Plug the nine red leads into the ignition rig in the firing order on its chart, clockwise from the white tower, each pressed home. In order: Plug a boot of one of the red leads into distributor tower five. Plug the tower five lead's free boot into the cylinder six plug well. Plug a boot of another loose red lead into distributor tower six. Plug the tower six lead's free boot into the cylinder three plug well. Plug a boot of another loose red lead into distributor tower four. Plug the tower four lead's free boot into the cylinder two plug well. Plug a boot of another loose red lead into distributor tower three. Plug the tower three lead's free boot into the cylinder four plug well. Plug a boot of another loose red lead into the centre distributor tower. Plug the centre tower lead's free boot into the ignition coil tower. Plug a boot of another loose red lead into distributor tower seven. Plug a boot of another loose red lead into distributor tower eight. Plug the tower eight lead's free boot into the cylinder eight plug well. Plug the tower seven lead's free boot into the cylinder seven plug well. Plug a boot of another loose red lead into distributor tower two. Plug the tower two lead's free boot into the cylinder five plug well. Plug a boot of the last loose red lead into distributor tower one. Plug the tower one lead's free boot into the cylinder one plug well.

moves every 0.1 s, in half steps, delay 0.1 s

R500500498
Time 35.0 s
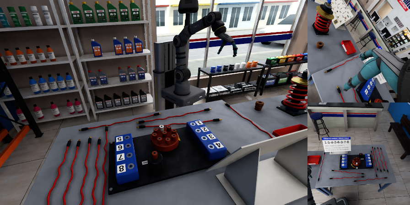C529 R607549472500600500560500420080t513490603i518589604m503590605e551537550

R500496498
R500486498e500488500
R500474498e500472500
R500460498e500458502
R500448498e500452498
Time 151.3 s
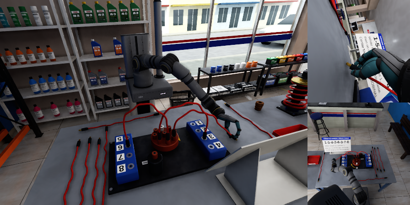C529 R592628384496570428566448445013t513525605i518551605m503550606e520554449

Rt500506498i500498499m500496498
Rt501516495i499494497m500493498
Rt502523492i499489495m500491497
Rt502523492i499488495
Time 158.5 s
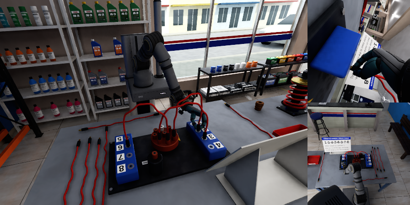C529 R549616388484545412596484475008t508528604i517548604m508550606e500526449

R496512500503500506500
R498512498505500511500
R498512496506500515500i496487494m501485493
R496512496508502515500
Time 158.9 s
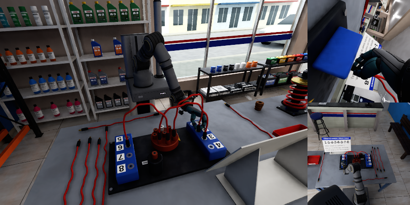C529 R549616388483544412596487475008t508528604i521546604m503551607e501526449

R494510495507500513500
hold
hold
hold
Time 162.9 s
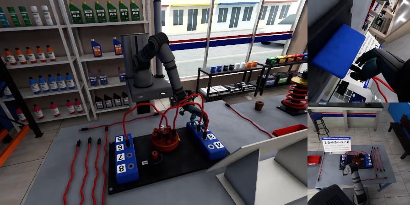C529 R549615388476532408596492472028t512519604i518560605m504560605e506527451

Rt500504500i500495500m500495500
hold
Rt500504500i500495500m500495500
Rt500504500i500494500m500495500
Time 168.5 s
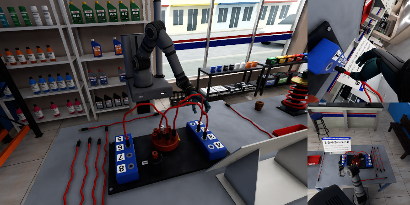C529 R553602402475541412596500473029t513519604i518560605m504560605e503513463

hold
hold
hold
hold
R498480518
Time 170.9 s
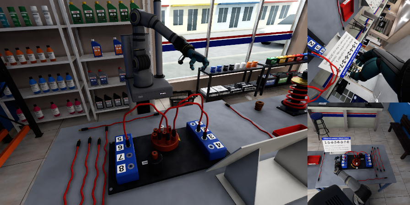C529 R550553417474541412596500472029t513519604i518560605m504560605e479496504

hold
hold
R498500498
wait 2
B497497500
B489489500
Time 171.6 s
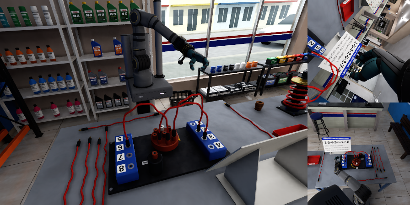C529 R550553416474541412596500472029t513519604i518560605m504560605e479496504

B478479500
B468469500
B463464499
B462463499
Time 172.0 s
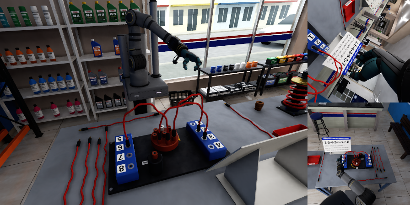C529 R540553422474541412596500472029t513519604i518560605m504560605e469496510

B466467500
B474474500
B484485500
hold
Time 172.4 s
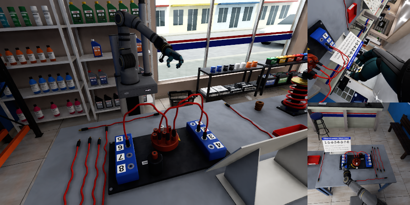C529 R522552434474540412596500472029t513519604i518560605m504560605e452496521

hold
hold
hold
hold
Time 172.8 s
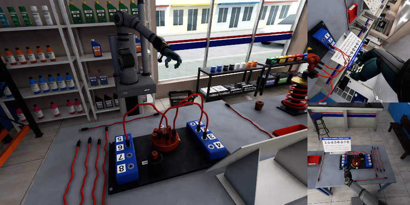C529 R522553434474541412596500472029t513519604i518560605m504560605e450496522

hold
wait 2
R500500496502500498500
R503502492505502492500
R505506489509502487500
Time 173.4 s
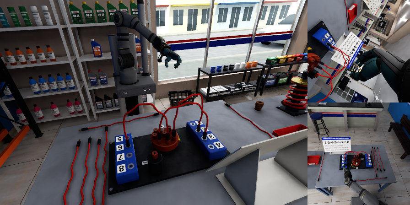C529 R521553434474541412596500472029t513519604i518560605m504560605e450496522

R508510483512504479500
R508512479517504474500
R511516473522506468500
R511518469526508465500
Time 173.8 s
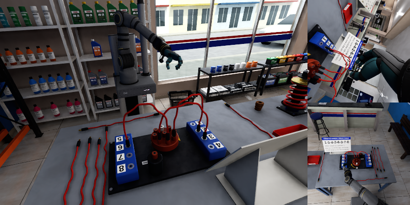C529 R523555432478550416595491469029t513519604i518560605m504560605e451496520

R512520465531510459500
R510524461537512456500
R509528459541516452500
R505532454546520449500
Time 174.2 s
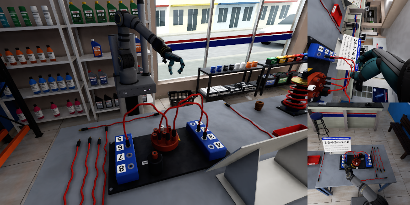C529 R526559426488570429588475460029t513519604i518560605m504560605e454496514

R501536452550522447500
R493538451554526446500
R485542450558532446500
R477546449562538448500
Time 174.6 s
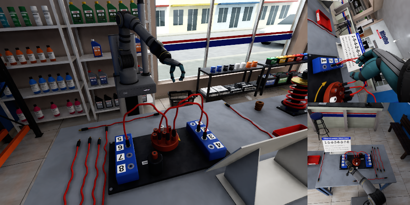C529 R527567419507589455570464439029t513519604i518560605m504560605e457498506

R469550448566542451500e516518445
R457552447569548453500e514520445
R443558448573554458500e510522443
R431562450575562460500e505526440
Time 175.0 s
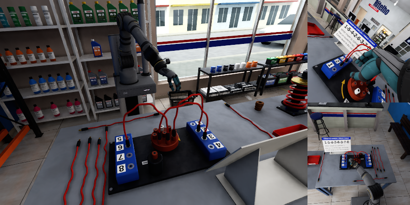C529 R523577410529595490541478411029t513519604i518560605m504560605e460501496

R419566453576568466500e503528440
R406570458577574472500e500532442
R395574464577580480500e498534443
R387576470574586486500e496538445
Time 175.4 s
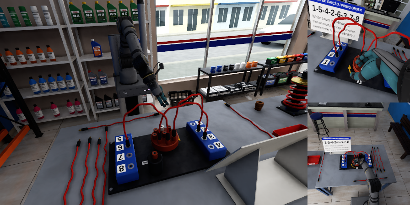C529 R509589403552583518499521402029t513519604i518560605m504560605e460506484

R376576476571590494500e494538447
R369576486568594501500e492540449
R360574493565598509500e489542451
R357570503563600517500e489542455
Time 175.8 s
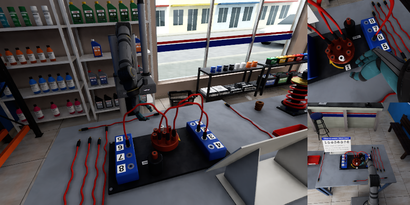C529 R487603398568570519454562437029t513519604i518560605m504560605e459513474

R354564512558598524500e486544458
R355558522551596530500e486542462
R356550529544594537500e486542466
R362540533540590541500e485540468
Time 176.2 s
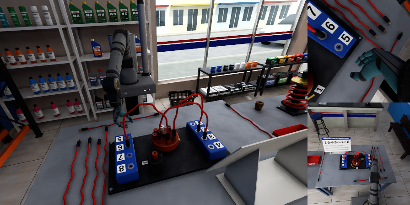C529 R460615399566575503425566503029t513519604i518560605m504560605e456521466

R367532540535586544500e485540470
R377522543531580546500e485538474
R387514544527574547500e486536478
R397508543523566547500e486534480
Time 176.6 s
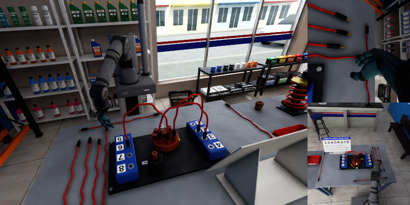C529 R434622406541591492428538559029t513519604i518560605m504560605e453528461

R409502540519558544500e488532483
R421498538518550542500e489528487
R434494533514542538500e491524489
R447494528510534533500e493520491
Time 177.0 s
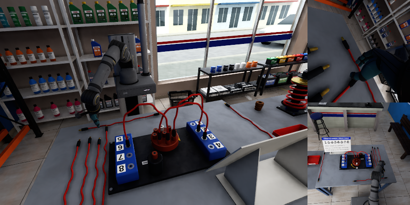C529 R415623414510599494451510587029t513519604i518560605m504560605e451534458

R459494524507526527500e495516493
R470496517506518521500e494512495
R483496510505510513500
R491498505
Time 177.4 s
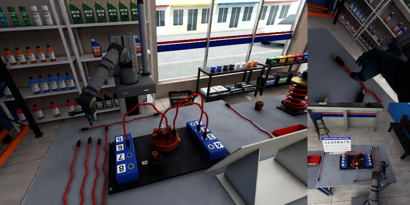C529 R406622419491600500467498594029t513519604i518560605m504560605e449537456

hold
hold
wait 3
R502498500
hold
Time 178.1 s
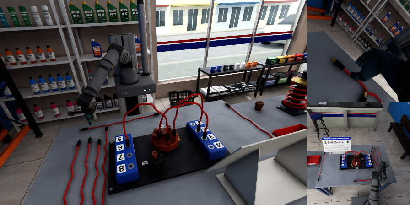C529 R405622419489599501469496595029t513519604i518560605m504560605e449537456

hold
R500498500
R500498500500502500500
hold
hold
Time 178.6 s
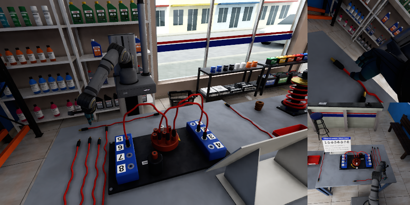C529 R405622419489599501470496595029t513519604i518560605m504560605e449537456

hold
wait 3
R481512494
R463524488
R451538485500502500500
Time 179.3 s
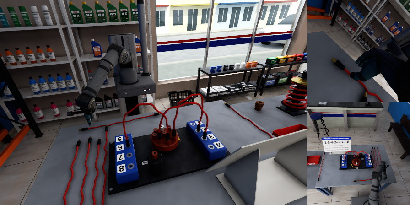C529 R403623419489599501470496595029t513519604i518560605m504560605e449538456

R455542485
R467542488
R479536492
R488524497
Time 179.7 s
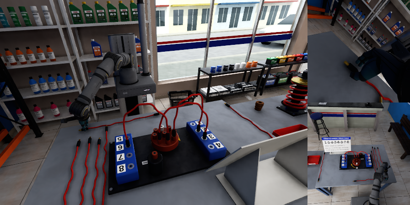C529 R396631416489599501471495596029t513519604i518560605m504560605e442548453

hold
Ri500499501
hold
hold
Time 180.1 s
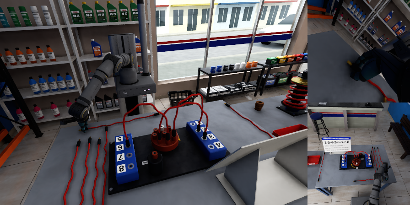C529 R395632416489599501471496596028t512519604i518560605m504560605e441550453

R500502500t502500501
Rt501501501i500496500m500498501
Rt501504501i500493500m500496501
R500502502t501505500m500495500
Rt501506500i500493500m500494500
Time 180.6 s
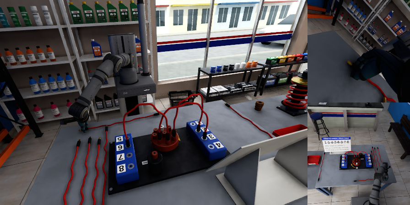C529 R395632416489599500471496596023t512520605i518555606m504558606e441550453

Rt501506500i500494500m500494500
Rt501506500m500495500
Rt500506499i500497499m500495499
Rt501510497i500493497m500498499
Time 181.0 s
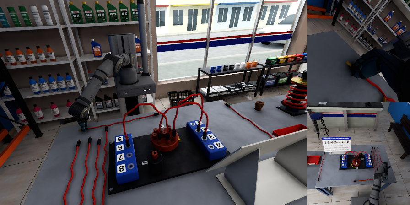C529 R395632416489599501471496596014t512524605i518550606m504551606e441550453

Rt502519493i499487495m500496498
Rt503526490i499483493m500494497
Rt503524490
Rt503524490i499482492m500493496
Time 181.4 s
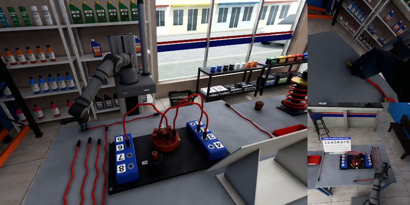C529 R395632416489599501471496596010t512526604i519548606m504550605e441550453

Rm500493497
hold
hold
R504476502490500495500
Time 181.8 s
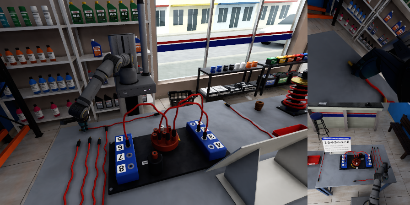C529 R395632416489599501471496596010t512526604i513549605m503549604e441550453

R510448505481500490500
R519424508474502483500
R531420513468502478500
R539422514467502474500t502524490m501495498
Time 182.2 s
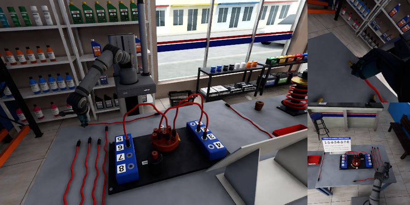C529 R397623416496599488471510595010t512526604i514549605m503549604e443538456

R543426515467502472500
R545430515469502470500
R547436515469504470500
R549438515469506468500
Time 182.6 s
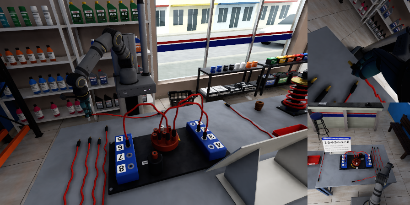C529 R406609419513594467477535591010t512527604i514549605m504549605e444519468

R551440516469506468500
R553440514469506466500
R555440514471508467500t501524491i503481492
R557436514474510465500
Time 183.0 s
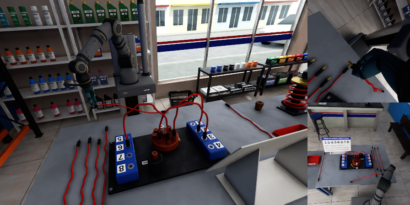C529 R416598421529580448489557582010t512527604i514549605m504549605e443507481

R559434514476510463500
R561432515476510463500
R563432515478510463500t506525491i502483493m500493497
R569428516480512462500
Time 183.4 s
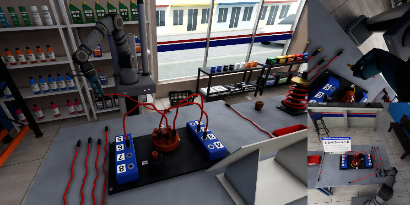C529 R427585423541563434509570571010t507526604i515547605m504550605e443500495

R571426514482512460500
R573424514484512458500t508525490
R575422514486512458500
R581420513488514459500
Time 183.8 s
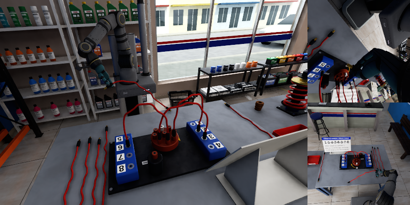C529 R441570426548543424532572561010t507526604i514547605m503550605e445497508

R585420511490516459500
R592422508492518459500
R598424503494522461500t509525490
R607432496496522465500
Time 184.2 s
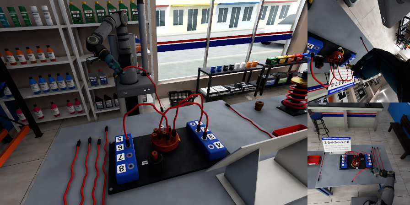C529 R457555428548526416556565552010t507526604i514547605m503550605e447496521

R614442488497522470500
R619456477499520476500
R620470469498518482500
R621486459497514488500
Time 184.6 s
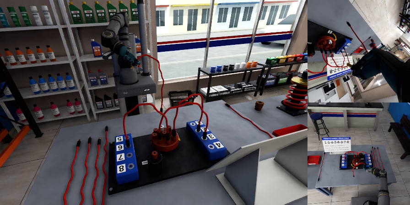C529 R479545425539516409573554541010t509526604i514548605m503550605e448498531

R622500455499512492500
R620518451499512494500
R616534452498510496500
R605558455500508496500
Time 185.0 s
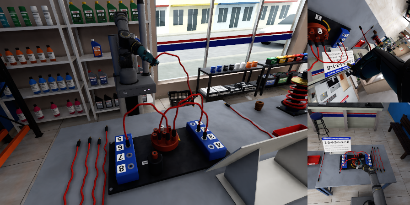C529 R501545417532513406579551534010t509526604i514548605m503550605e449497525

R595576460500508496500
R581594463503506492500
R566606467503506488500t508525490i502482492
R548614469506504479500
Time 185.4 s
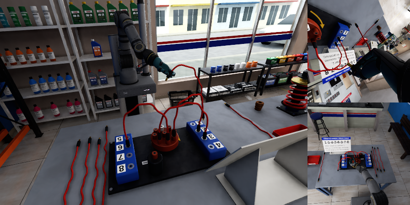C529 R518559410528513405582547531010t510526604i514548606m503550605e453497508

R530616469507502469500i500484493
R513608469508502461500i496489495m500492496
R500600466509502459500
R487592452509500457500i501483492
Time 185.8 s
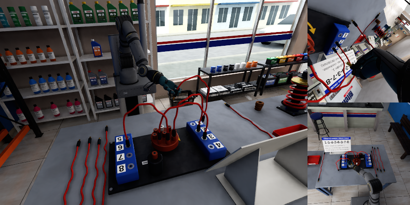C529 R523580404529513405591528531010t512527604i517549606m503550605e459504488

R481586436509500459500
R477572419507500469500t504524490i497484493
R477558413504500478500i495488495
R482544422503498488500
